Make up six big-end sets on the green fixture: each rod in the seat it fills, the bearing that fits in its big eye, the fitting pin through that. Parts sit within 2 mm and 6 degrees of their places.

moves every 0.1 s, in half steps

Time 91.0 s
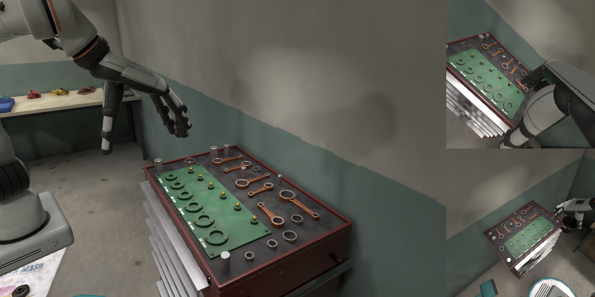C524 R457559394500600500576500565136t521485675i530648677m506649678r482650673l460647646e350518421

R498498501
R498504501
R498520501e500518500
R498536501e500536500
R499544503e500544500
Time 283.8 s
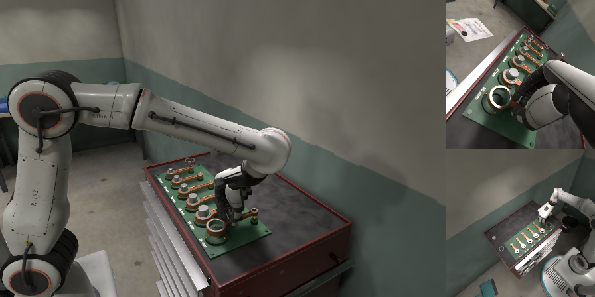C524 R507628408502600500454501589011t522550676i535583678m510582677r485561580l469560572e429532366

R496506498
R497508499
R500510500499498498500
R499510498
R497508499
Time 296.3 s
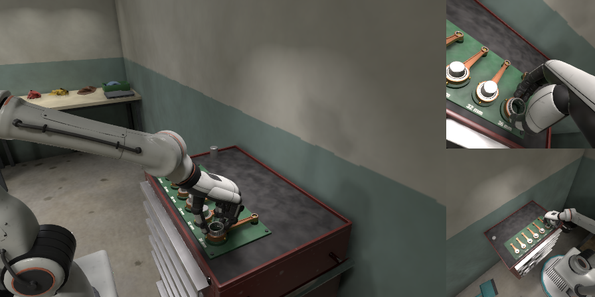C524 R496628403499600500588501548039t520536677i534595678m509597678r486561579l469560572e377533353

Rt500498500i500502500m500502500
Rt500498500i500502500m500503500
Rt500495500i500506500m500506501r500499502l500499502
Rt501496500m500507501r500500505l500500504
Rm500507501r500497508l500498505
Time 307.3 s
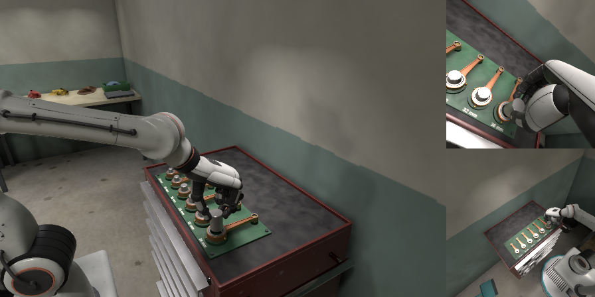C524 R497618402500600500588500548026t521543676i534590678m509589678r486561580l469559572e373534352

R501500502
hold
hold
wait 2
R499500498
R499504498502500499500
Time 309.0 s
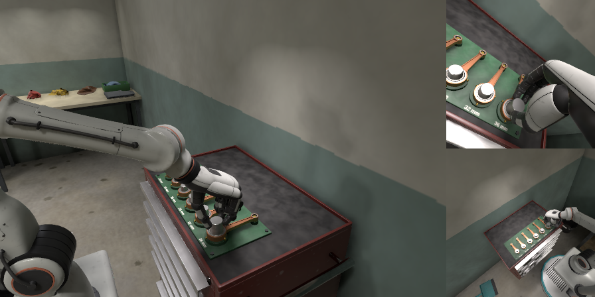C524 R497625402500600501588499548026t521543676i534590678m509589678r486561580l469559572e375534353

R499508498
R499508498
R499506498
hold
R500498500
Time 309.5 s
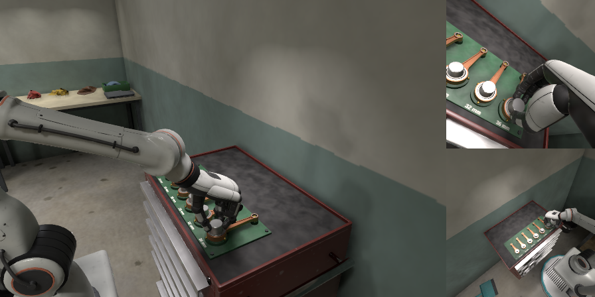C524 R497627402500600501588499548026t521543676i534590678m509589677r486561580l469559572e375534353

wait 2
R500500500t503519495i498490497m500491497
Rt499500500i500499500m500499500
Rt500499500i500501500m500501500
Rt500499500i500502500m500502500
Rt500499500i500502500m500502500
Rt500498500i500502500m500502500
Rt500494500i500506500m500507500r500497504l501498504
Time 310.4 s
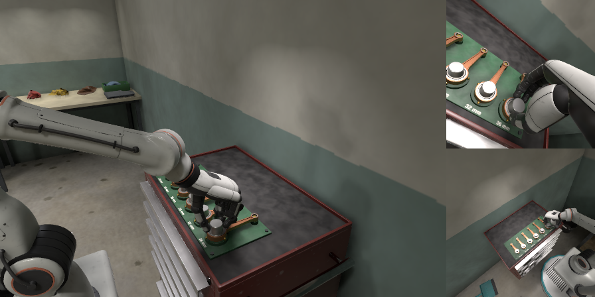C524 R497627402500600501588499548033t521539676i534593678m509593678r486561580l469559572e375534353

Rm500506500r500496505l500498505
Rt500497500i499504500r500498508l501498508
Rr500499505l501499506
R501490497r500500503l500500504
R501474497r500500503l500500502
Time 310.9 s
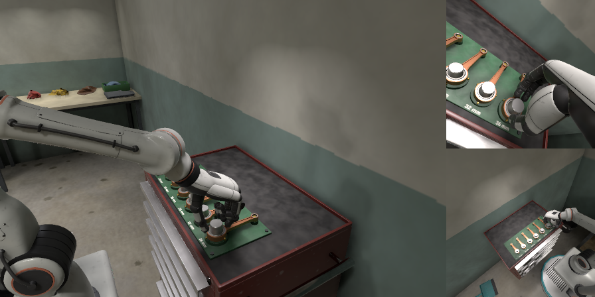C524 R497625402500600501588499548043t521534676i533598678m509599678r486557589l469556581e375534353

R492450495t500495500i500505500m500505500r500500503l500500503
R479426489i500506500m500506500r500500503
R475412487499500503500t500495500r500500503
R484408489l501499501
R495422496
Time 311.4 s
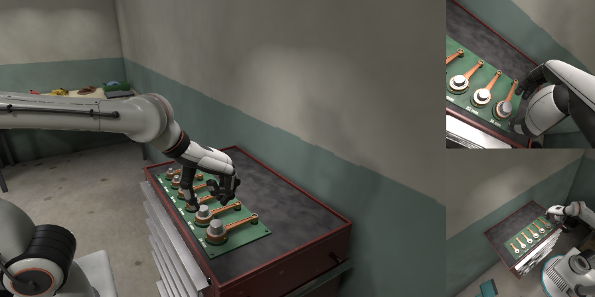C524 R492605400501600501588499548054t521529676i534604678m509604678r486557593l470556584e367537351

R499442498
R500466500
hold
hold
hold
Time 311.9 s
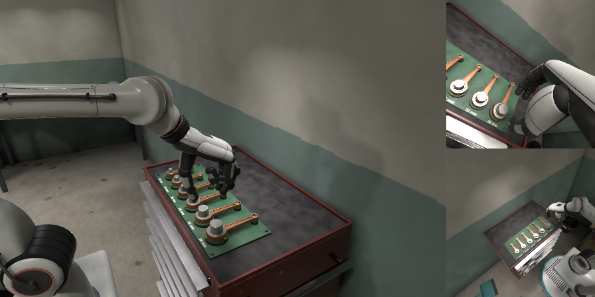C524 R492599400500600501588500548054t521529676i534604678m509605678r486557593l470555585e367537351

hold
hold
hold
hold
hold
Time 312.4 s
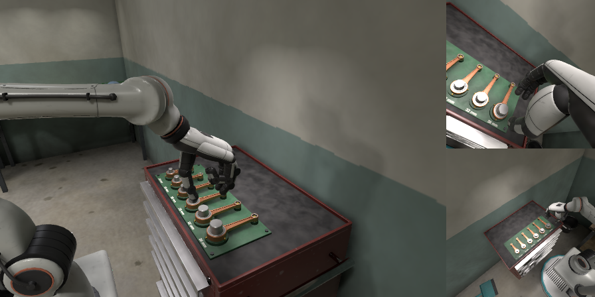C524 R492599400499600501588500548054t521529676i534604678m509605678r486557593l470555585e367537351

hold
hold
hold
hold
hold
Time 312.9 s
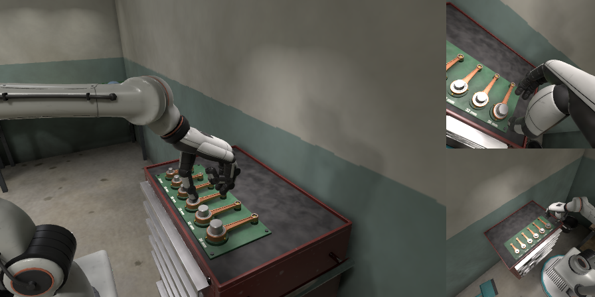C524 R492599400499600501588500548054t521529676i534604678m509605678r486557593l470555585e367537351

done
